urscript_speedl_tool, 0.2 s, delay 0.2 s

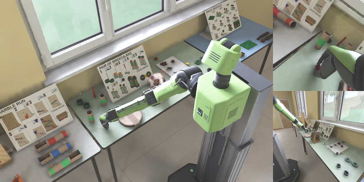R -304 1462 1143, -4 100 -3, -67 0 74, 10, tips 15 28 125, 16 64 126, 7 44 67, -10 41 59. Base. Camera 1480, -4 70 71, 100 6 0

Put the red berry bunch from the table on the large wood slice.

speedl(in_tool([-0.045, -0.032, -0.089, -0.20, -0.04, -0.34]), a=5)
rq_move(255)
set_thumb([0.000, 0.000, 0.000])
set_index([0.000, 0.000, 0.000])
set_middle([0.000, 0.000, 0.000])
set_ring([0.000, 0.000, 0.000])
set_base([0.000, 0.000, 0.00])
